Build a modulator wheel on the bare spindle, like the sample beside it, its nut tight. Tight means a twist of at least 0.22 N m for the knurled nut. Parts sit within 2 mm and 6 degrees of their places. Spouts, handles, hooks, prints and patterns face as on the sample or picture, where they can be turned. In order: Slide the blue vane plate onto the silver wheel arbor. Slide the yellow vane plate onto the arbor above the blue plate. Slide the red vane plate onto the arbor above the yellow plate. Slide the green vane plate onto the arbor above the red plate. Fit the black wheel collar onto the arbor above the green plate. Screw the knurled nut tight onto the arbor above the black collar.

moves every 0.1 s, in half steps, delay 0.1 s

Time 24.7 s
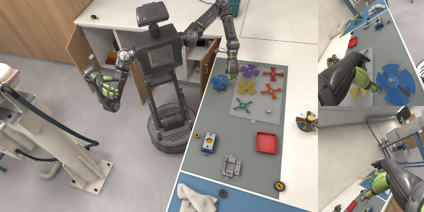C552 R418694437596522481489467406096t515488623i521606624m504606625r487607622l472604602e379768466 L572791515491600502504499600062t515506624i515401625m506456574r490460566l479461560e573711606

B482520462
B488512476
B495505490
hold
hold
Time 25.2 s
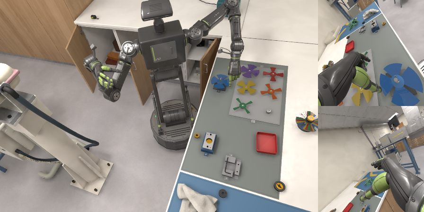C552 R412694450593522471480467408096t515488623i521606624m504606625r487607622l472604602e376768487 L574791512491600503514499599062t515506624i515401625m506456574r490460566l479461560e586711602

hold
hold
hold
hold
hold
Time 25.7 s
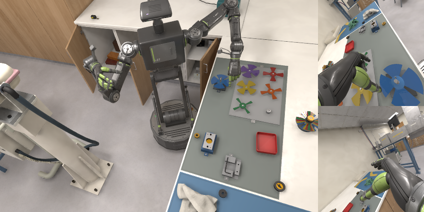C552 R412694449593522472480467408096t515488623i521606624m504606625r487607622l472604602e376768486 L574791512491600503514498599062t515506624i515401625m506456574r490460566l479461560e586711602

hold
L532498495501500504500t500496500i500505500
L567500490502502510500t500489500
L585502487500504512500i500505500
L591506486500502514500t500497500i500505500
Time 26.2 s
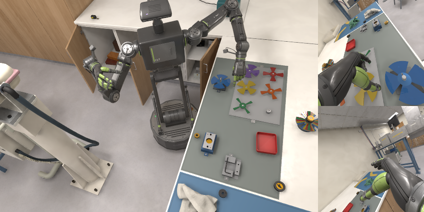C552 R412694449593522472480467408096t515488623i521606624m504606625r487607622l472604602e377768487 L583791510486599504515498599052t515499625i515406625m506456574r490460566l479461560e587714601

L587524487500502514500t499500500i500503500
L577542489500504512500t500495500i500507500m500500499r500500499l500500499
L559546492502502510500t500497500i500503500l501500500
L542542495501502508500t500492500i500508500m500500498r500500498l501500499
L520524499t500502500i500498500m500500501r500500501l500500501
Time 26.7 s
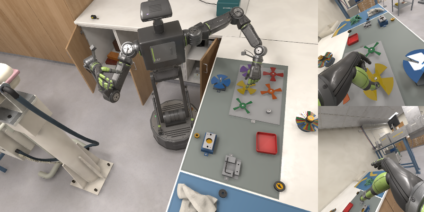C552 R412694449593522472480467408096t515488623i521606624m504606625r487607622l472604602e377768487 L604801507474596505517500598044t515494625i515413625m506456574r490460565l479461559e594724592

L504506501m500500501r500500501
L498498502
hold
L498500502t500497500i500505500
L497518509500498500500
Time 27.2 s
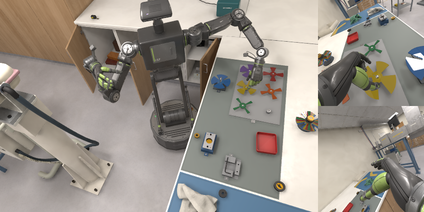C552 R412694449593522472480467408096t515488623i521606624m504606625r487607622l472604602e376768487 L605803507473596505518500598045t515495625i515412625m506456574r490460566l478461560e596725589

L496536513i500505500
L496538511500498498500t500497500
L497530507
L497518505t500497500
L498510502t500500499i500502500
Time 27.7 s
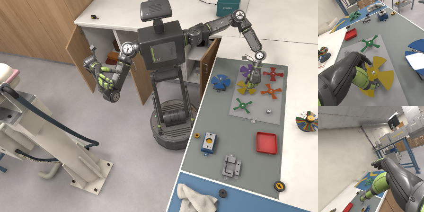C552 R412694449593522472480467408096t515488623i521606624m504606625r487607622l472604602e377768487 L605812509474596505516500599038t515490625i515417625m506456574r490460566l478461560e596727587

Lt500495500i500508500m500500499r500500499l501500499
Lt500499500i500503500m500500499r499500500
Li500498500m500500501r499500500
Lm500500501r500500501
Lt500495500i500507500
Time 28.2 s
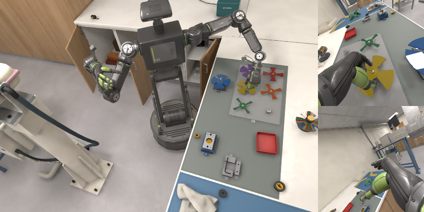C552 R412694449593522472480467408096t515488623i521606624m504606625r487607622l472604602e377768487 L605813509474596505516500599036t515489625i515419626m506456574r490460566l479461559e596727587

L496498501t500488500i500512500
Lt500488500i500512500
Lt500491500i500506500
Lt500498499i500505499r500500499
Lt501492498i501512497m500500497r500500497l500499499
Lt501485496i502518495l500500497
Lt501483496m500500497r500500497
